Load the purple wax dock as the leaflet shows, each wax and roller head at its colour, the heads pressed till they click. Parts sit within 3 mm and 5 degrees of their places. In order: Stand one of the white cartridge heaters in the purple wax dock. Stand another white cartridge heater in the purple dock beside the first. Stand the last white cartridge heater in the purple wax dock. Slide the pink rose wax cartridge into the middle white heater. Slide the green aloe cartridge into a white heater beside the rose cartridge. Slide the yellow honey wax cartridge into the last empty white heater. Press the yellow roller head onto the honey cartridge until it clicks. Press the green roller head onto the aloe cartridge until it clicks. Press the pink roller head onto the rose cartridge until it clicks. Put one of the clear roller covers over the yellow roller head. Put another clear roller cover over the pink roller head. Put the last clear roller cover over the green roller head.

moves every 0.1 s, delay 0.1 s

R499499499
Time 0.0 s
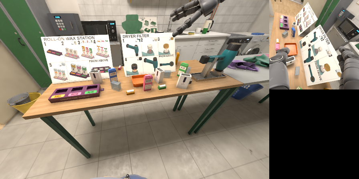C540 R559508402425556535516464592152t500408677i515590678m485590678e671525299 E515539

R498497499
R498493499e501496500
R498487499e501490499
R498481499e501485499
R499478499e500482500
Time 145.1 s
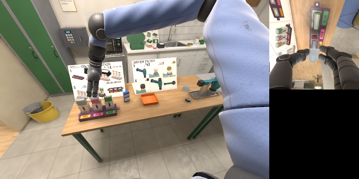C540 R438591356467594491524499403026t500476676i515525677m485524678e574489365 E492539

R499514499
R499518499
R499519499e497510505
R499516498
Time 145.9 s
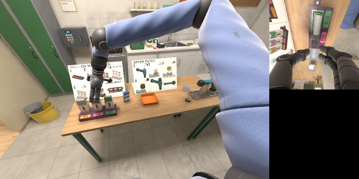C540 R438602356467594491524499403026t500476676i515525677m485524678e572494367 E492539

hold
hold
hold
R499498499
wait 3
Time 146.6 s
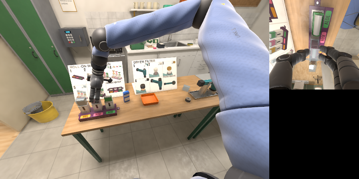C540 R438602356467594491524499403026t500476676i515525677m485524678e572494367 E492539

Rt500504499i500497499m500496499
Rt500501500i500499500m500499500
R499500499t500499500i500502500m500502500
Rt500497500i500503500m500503500
Rt500496500i500504500m500504500
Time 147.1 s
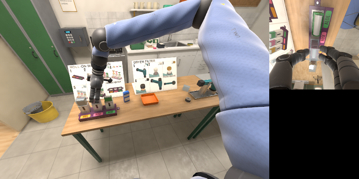C540 R438602356467594491524499403030t500474677i515526678m485526678e572494367 E492539

Rt500492500i500507500m500506500
Ri500504500
Ri500503500m500504500
hold
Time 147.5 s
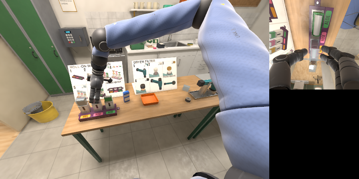C540 R438602356467594491524499403043t500466677i515532678m485532678e572494367 E492539

hold
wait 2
R501490499
R505481500
R521475506500502499500
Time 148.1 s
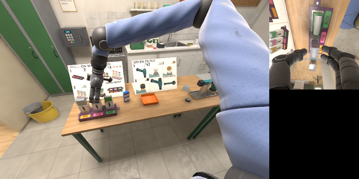C540 R439599356467594491524499403044t500466677i515532678m485533678e574493366 E492539

R538474511500504498500e538486487
R552478517501506497500e548487484
R559484519501507496500e552491483
R562491521500508496500e553497483
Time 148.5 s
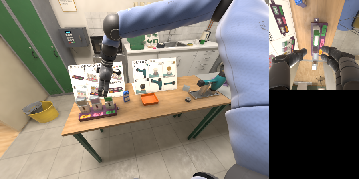C540 R459590363470595495516500401044t500466677i515532678m485533678e592488360 E492539

R563496521500509496500e552500482
R563502521501509496500e549504483
R564505521501508495500e548507483
R563506521500508495500e546508482
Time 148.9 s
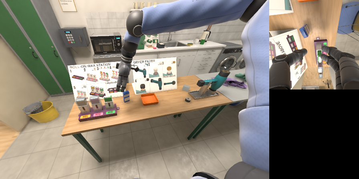C540 R486591372474596499504500400044t500466677i515532678m485533678e614489353 E492539

R563508521500508495500e544510481
R563508521500509495500e541510481
R563507522500509495500e540511480
R563507522500508495500e537511480
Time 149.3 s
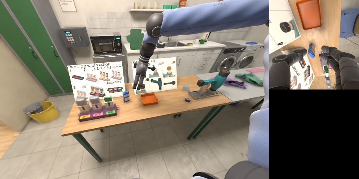C540 R513594382479598501491499400044t500466677i515532678m485533678e632493344 E492539

R563508522500508495500e535512480
R563508521500509495500e533512480
R563508521500509495500e532513480
R563507522500508495500e528513482
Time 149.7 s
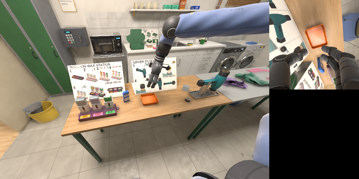C540 R539598391484599503479499402044t500466677i515532678m485533678e647498335 E492539

R564507522500508495500e526513482
R563507522500509495500e523512483
R564508522499509495500e521513485
R564507522499508495500e518512487
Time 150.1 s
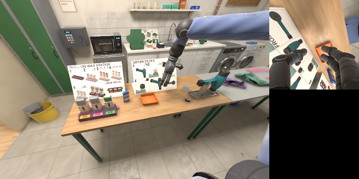C540 R567602401489599503468499405044t500466677i515532678m485533678e657504328 E492539

R563507522499508495500e516511488
R564508523500509495500e513510490
R564508523500509495500e511510492
R564508523499509495500e508509495
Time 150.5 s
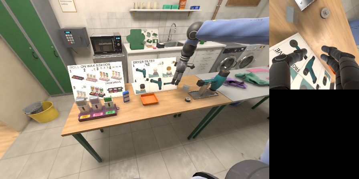C540 R593606410494600502457499410044t500466677i515532678m485533678e663508323 E492539

R562508521499508496500e506509497
R556509519499507496500e503508500
R547510516500506496500e501507503
R533510512500505497500
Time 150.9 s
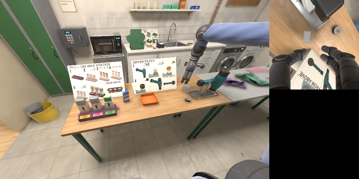C540 R617610418498600500447499415044t500466677i515532678m485533678e665511321 E492539

R520509507
R509505503500501498500
hold
hold
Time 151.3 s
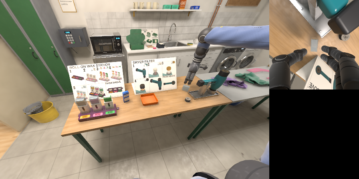C540 R622613420500600499445499416044t500466677i515532678m485533678e665512322 E492539

hold
hold
R499505499
R498511499501501500500
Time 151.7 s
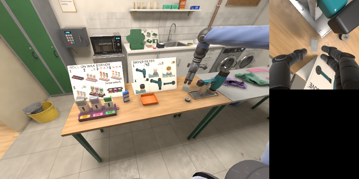C540 R622614421500600500445500416044t500466677i515532678m485533678e665513322 E492539

R498520499
R499524500501501500500
R499523500
R499518499t500503500i500497501m500497500e500507503
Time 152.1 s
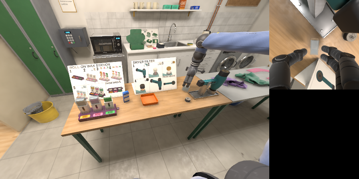C540 R622624421500600500444500417044t500466677i515532678m485533678e666517323 E492539

R499512498t500503499i500499500m500497499
R499507498t500502500i500498500m500497500
R499503499t500503499i500498499m500498499
Rt500499500i500499500m500501500
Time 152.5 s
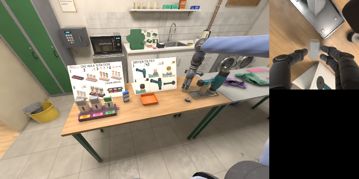C540 R622628421500600501444501417038t500469676i515530678m485529678e666518324 E492539

Rt500500501m500500501
Rt500503500i500497500m500497500
Rt500505500i500496500m500495500
R499499499t500505500i500496500m500495500
Rt500505500i500496500m500495500
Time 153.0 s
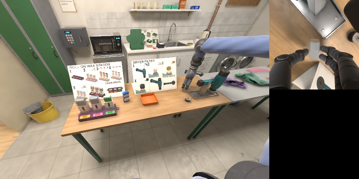C540 R622628421500600501444501417030t500473676i515526678m485526678e666518324 E492539

Rt500505500i500496500m500495500
Rt500499500i500496500m500499500
Rt500502499i500499500m500498499
Rt500506498i500497499m500496498
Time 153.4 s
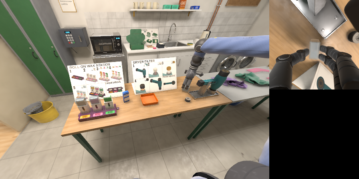C540 R622628421500600501444501417028t500474677i515524678m485524678e666518324 E492539

Rt500510497i500496498m500494498
Ri500495498
Rm500493498
Ri500494498
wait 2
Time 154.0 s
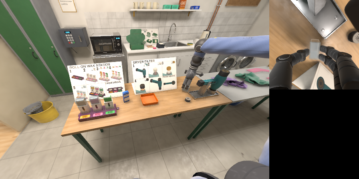C540 R622628421500600501444501417026t500476676i515524678m485524678e666518324 E492539

hold
hold
R499497498
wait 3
R499490499
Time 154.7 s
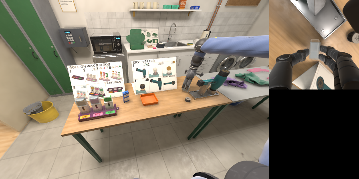C540 R622628421500600501444501417026t500476676i515524678m485524678e667518324 E492539

R495481497499500500500
R478475491499498500500
R460474485500495500500e492487504
R446475480500493500500e490486506
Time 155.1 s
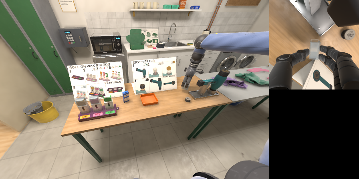C540 R614620417500600500447500415026t500476676i515524678m485524678e665514323 E492539

R440478478500492500500e486485510
R438482477499491500500e483485513
R437484476499491500500e481486515
R436484476499491500500e478481515
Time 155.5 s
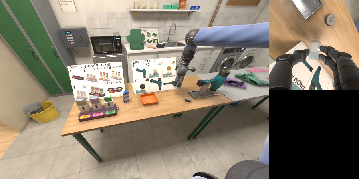C540 R589612408501600501458501409026t500476676i515524678m485524678e659507328 E492539

R436484476499491501500e472471514
R435483476499491501500e470471514
R436484476500491501500e470479516
R437485476500491501500e469484518
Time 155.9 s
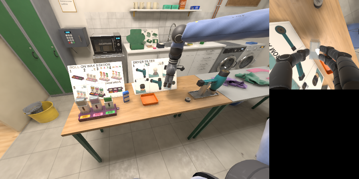C540 R563606399501600501470501405026t500476676i515524678m485524678e646495334 E492539

R436484477499491501500e467484519
R437484477499491501500e464484519
R436484476499491501500e462484518
R436484476500492501500e460484517
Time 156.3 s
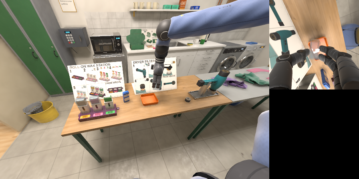C540 R537600389501600500482501402026t500476676i515524678m485524678e630487341 E492539

R436484477500492501500e457485517
R436484477499491501500e455486516
R436485476499491501500e454487515
R436485476500491501500e452487514
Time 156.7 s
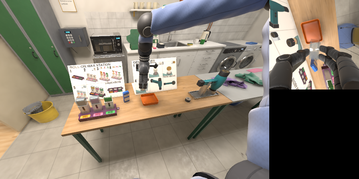C540 R511593380501600500495500400026t500476676i515524678m485524678e611479348 E492539

R436485476500491500500e450487512
R436485476499491500500e448488510
R436486476499491501500e448490509
R436489477500491501500e447491507
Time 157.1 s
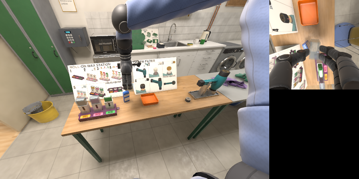C540 R485588370501600500508500400026t500476676i515524678m485524678e588472351 E492539

R437492477500492501500e446494506
R443496479500493501500e451498505
R452498482500494501500e459500504
R466502487500495501500e470503505
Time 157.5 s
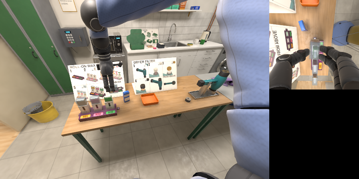C540 R462586361501600500518500402026t500476676i515524678m485524678e566470353 E492539

R478505491e481505505
R490504496
R497501498
hold
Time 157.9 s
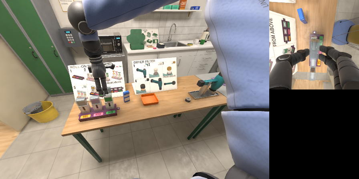C540 R456588359500600500520500402026t500476676i515524678m485524678e561470353 E492539

hold
hold
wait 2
R499500499
hold
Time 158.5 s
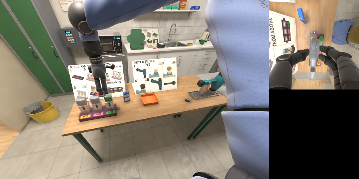C540 R456588359500600500520500402026t500476676i515524678m485524678e561471354 E492539

hold
hold
R499501500500499500500
R499503500500498501500
R499506499500498501500
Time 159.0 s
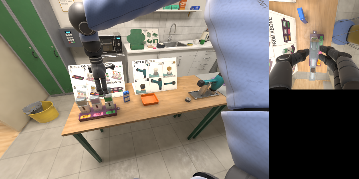C540 R456589360500600500522500402026t500476676i515524678m485524678e561471354 E492539

R499507499
R499507499
R499507499
R499510498
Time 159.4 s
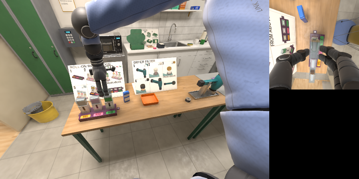C540 R456592360499600500523500403026t500476676i515524678m485524678e561474356 E492539

R499514499
R499518499
R499519499
R500516498e497509506
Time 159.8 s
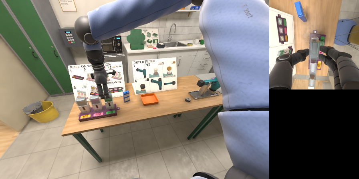C540 R455599360499600500522500403026t500476676i515524678m485524678e560478359 E492539

R500511498e498506504
R499506498e499504503
R499502499
hold
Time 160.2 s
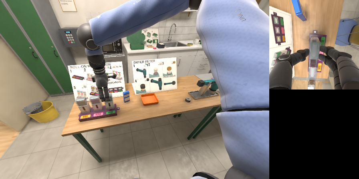C540 R456603360499600500523501403025t500476676i515524677m485524678e559479360 E492539

hold
Rt500506498i500496499m500495499
Rt500502500i500499500m500498500
Rt500499500i500501500m500501500
Rt500498500i500502500m500502500
Rt500497500i500503500m500503500
R499498499t500496500i500504500m500504500
R499492499t500493500i500506500m500506500
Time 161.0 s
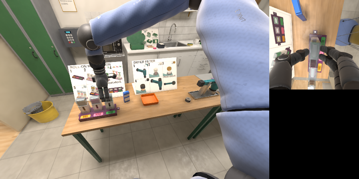C540 R456603359499600500523500403033t500472677i515528678m485527678e559479359 E492539

R499484498m500505500
R500472498t500496500
R501460497t500496500i500503500m500504500
R507454490t500489500i500510500m500511500e514476482
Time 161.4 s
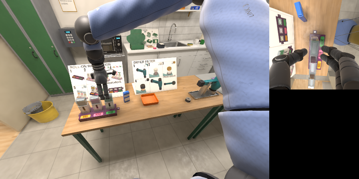C540 R456592359499600500523501403044t500466677i515533678m485532678e562474356 E492539

R513456482i500510500e520475480
R520460475
R524465471
R525470470
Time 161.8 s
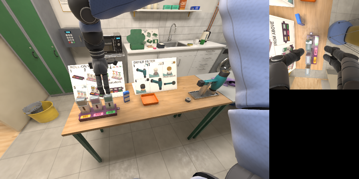C540 R464576350498600501523501403063t500456677i515542678m485542678e572464348 E492539

R523473471
R516480477
R510487485e512493491
R504494493
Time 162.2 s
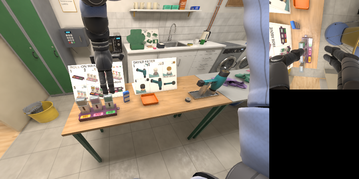C540 R471567341498600501523501403064t500456677i515542678m485542678e581459342 E492539

hold
hold
hold
hold
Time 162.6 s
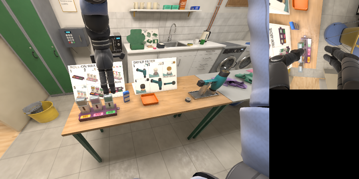C540 R472567341499600500523500403064t500456677i515542678m485542678e581459342 E492539

hold
hold
hold
hold
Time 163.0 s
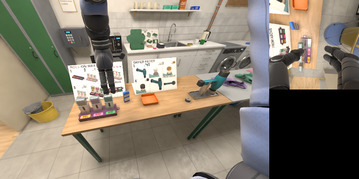C540 R472567341499600500523500403064t500456677i515542678m485542678e581459342 E492539

hold
hold
hold
hold
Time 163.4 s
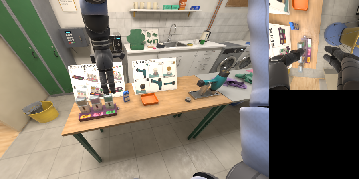C540 R472567341499600500523500403064t500456677i515542678m485542678e581459342 E492539

done
